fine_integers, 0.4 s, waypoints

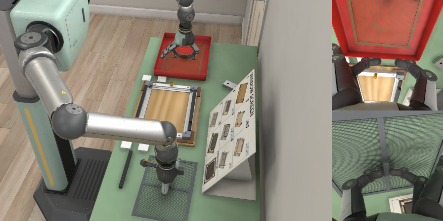R 543 -387 856, 0 13 -99, 4 99 13, 9, tips 0 -16 129, 23 102 129, 0 11 131, -23 102 129. L 514 278 939, 0 1 -100, 100 0 0, 26, tips 0 23 129, 23 -99 132, 0 -20 130, -23 -102 129. Base. Camera 670 -1199 2025, -12 71 -69, 99 16 0
54269,-38729,85555,-644,-31337,-2087,883,0,-1587,12934,2303,10246,12927,0,1065,13096,-2303,10222,12930,51409,27823,93893,-22151,-22185,-32,2608,0,2347,12897,2303,-9915,13221,0,-2031,13013,-2303,-10232,12898,0,0,0

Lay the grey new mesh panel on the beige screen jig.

54257,-38724,87948,-609,-31410,-2200,0,0,-1132,12591,2303,9209,13803,0,282,12600,-2303,9196,13797,51405,27868,93887,-22202,-22183,165,2718,0,2328,12925,2303,-10281,12908,0,-2064,13008,-2303,-10278,12899,-13,2,-1
